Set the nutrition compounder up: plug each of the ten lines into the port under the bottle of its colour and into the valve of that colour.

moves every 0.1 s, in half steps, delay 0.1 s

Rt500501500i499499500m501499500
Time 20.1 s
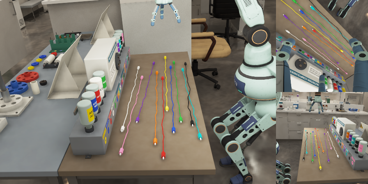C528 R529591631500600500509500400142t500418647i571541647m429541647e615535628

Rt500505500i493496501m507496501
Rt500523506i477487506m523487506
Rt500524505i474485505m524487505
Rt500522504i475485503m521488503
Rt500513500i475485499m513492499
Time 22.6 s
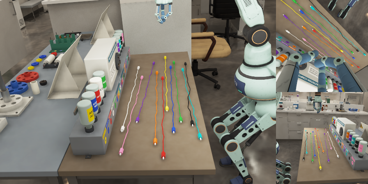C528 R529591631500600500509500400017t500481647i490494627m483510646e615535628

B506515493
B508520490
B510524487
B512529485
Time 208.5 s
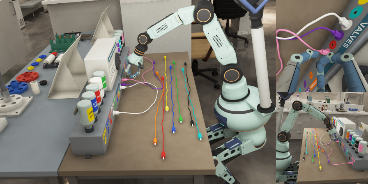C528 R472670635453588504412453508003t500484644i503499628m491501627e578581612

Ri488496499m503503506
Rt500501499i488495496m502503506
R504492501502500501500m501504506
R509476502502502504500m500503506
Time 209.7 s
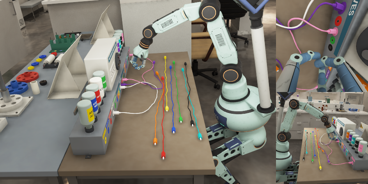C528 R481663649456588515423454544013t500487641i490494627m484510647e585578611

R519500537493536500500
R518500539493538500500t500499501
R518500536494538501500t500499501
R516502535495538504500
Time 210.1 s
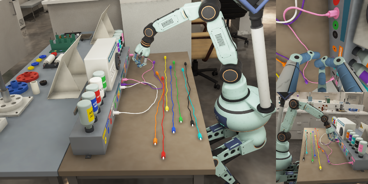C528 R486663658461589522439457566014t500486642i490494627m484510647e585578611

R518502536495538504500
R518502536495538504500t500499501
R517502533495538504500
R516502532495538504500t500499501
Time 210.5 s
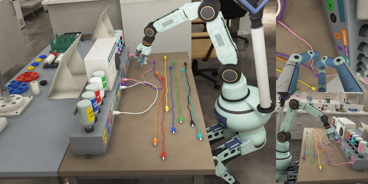C528 R490663666466589529461459582014t500485644i490494627m484510647e584578612

R514502534495538504500t500499501
R514504534496538505500t500498501
R514502534498538506500t500498501
R516502532498536506500t500498501
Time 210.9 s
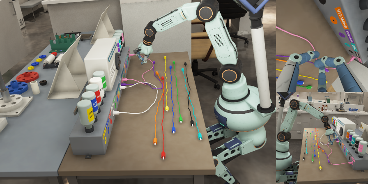C528 R493664672471590534484461591015t500484645i490494627m484510647e583578613

R517502533498536506500t500498502
R516502535500538507500
R514502534500538507500
R516504532500538507500
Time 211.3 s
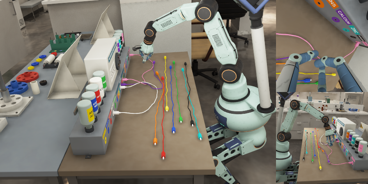C528 R496664680477589540512462592017t500481647i490494627m484510647e582579615

R516504535501538508500
R516502535501536508500
R516504535501536508500
R516504535503538510500
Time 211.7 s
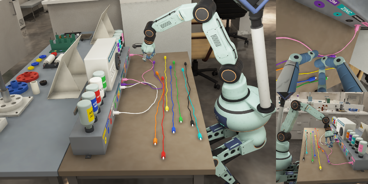C528 R501665688485588546543464583017t500481647i490494627m484510647e580580617

R518504536503538510500
R518504539504536511500
R518506539504536511500
R518506539504536511500
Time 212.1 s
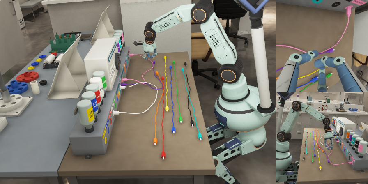C528 R505666697492585551567467567017t500481647i490494627m484510647e577581619

R520506543506536509500
R522508544506536509500
R522512547507536510500
R522518550508536509500
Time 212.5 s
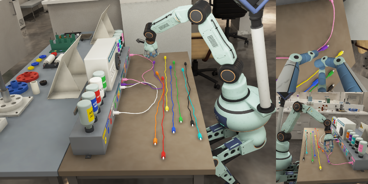C528 R509667706500583556585471544017t500481647i490494627m484510647e574583622

R517528541504528505500
R511540526500518500500
R506534512500508497500
R500518503
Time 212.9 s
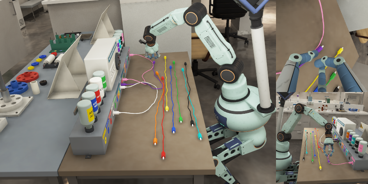C528 R513674714508582557592472528017t500481647i490494627m484510647e570586628

hold
R501500498
hold
R502504507500498500500
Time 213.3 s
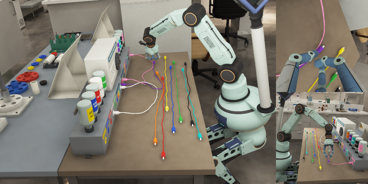C528 R513675714508582557592471528017t500481647i490494627m484510647e568587628

R504512521500496500500
R506520525498494499500
R504528518498494499500
R501530511500496500500
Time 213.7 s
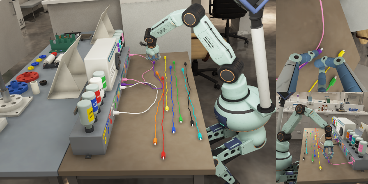C528 R514678717507582556591471531017t500481647i490494627m484510647e568588630

R501526506
R500516500
hold
hold
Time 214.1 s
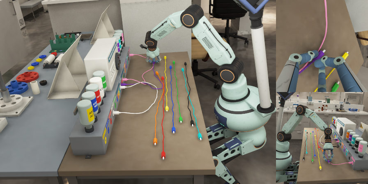C528 R514683718506582557590471532017t500481647i490494627m484510647e566590632

R500500500
hold
Rt500511500m511493499
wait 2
Rt500508498m510493496
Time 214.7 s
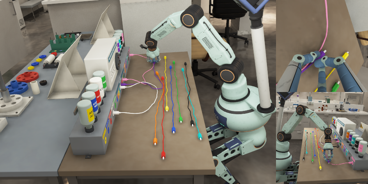C528 R514683718506582557590471532009t500487648i490494627m489507647e566590632

Rt500511496m514490493
Rt500513494
Rt500515492
Rt500515490
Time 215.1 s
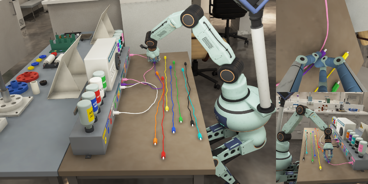C528 R514683718506582557590471532006t500491648i490494627m491510649e566590632

Rt500514490
hold
hold
hold
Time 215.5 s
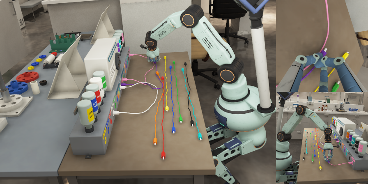C528 R514683718506582557590471532005t500494645i489494627m493512648e566590632

R500488500502500501500
R500474500502498504500
R500460497499494504500
R496454492498488503500
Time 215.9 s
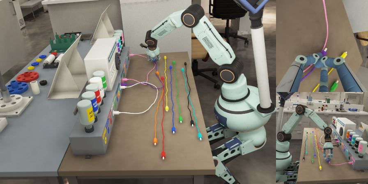C528 R514680718505582557591472532005t500494645i489494627m494512648e568588631

R485456481493478502500
R476466469488470499500
R471478465487466497500
R473486467486466499500
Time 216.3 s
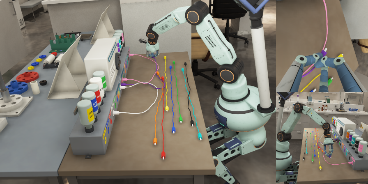C528 R511671714496585553585475547005t500494645i489494627m494512648e572585627

R474490468486466499500
R474494468487464500500
R474496468489464501500
R479498469492464501500
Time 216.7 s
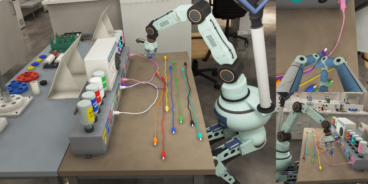C528 R504669707484589542569480569005t500494645i489494627m494512648e575583626

R479498469492464501500
R476498469492464504500
R475500471494464505500
R475500471495462506500
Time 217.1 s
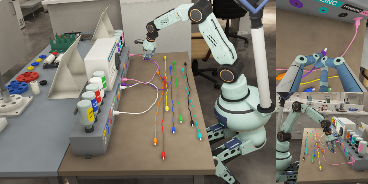C528 R499669699473591530549486586005t500494645i489494627m494513648e576582625

R473502469495462506500
R472502471496464509500
R469504471497464510500
R465506470500464510500
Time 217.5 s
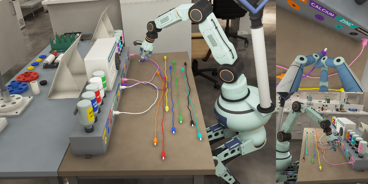C528 R493669692461590518524491597005t500494645i489494627m494513648e576582625

R458512476501466511500
R451518482501468511500
R452520494500478507500
R457520500499486504500
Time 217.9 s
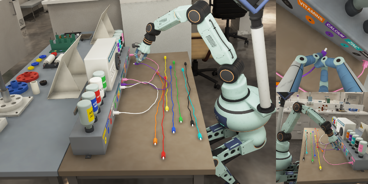C528 R483671687451587508500491600005t500494645i489494627m494513648e573584628

R474512501
hold
hold
hold
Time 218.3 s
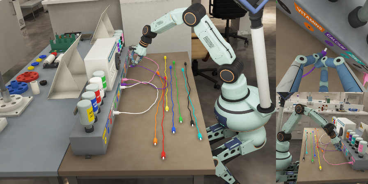C528 R477674687449586504494492599005t500494645i489494627m494513648e569587631

hold
R496500499
R490500500500502500500
R488500499
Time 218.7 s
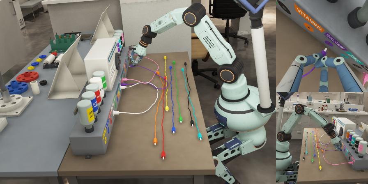C528 R477674687449586504494492599005t500494645i489494627m494513648e569587631

R488500499500502497500
R488500499500502497500
R488500499501502498500
R491500498
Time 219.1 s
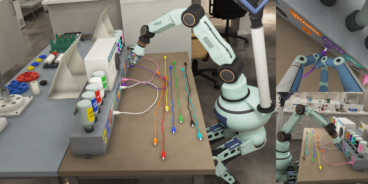C528 R474674687450587505496492600005t500494645i489494627m494513648e567589631

R493500500
R494502501500500510500
R497504500501498516500
R499500504500492503500
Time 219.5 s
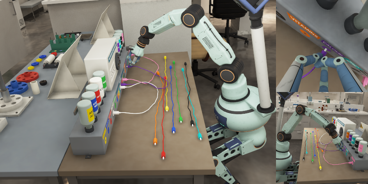C528 R473674686446584505496491600005t500494645i489494627m494512648e567589631

R496496505500486487500
R492496501497498480500
R491494496499512482500
R495498494501518496500
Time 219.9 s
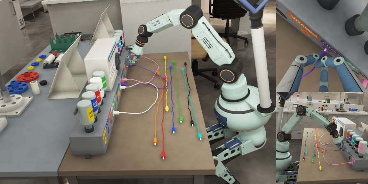C528 R472673687452588503491492599005t500494645i489494627m494512648e565590633

R498504496501516511500
R498506499501504516500
R496504502501492511500
R493500502500492503500
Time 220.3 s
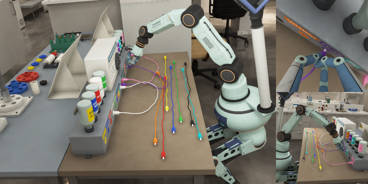C528 R472674686449586507499492600005t500494645i489494627m494512648e566589631

R490498503501496496500
R489498501499498494500
R489500501499500494500
R492502501500500500500
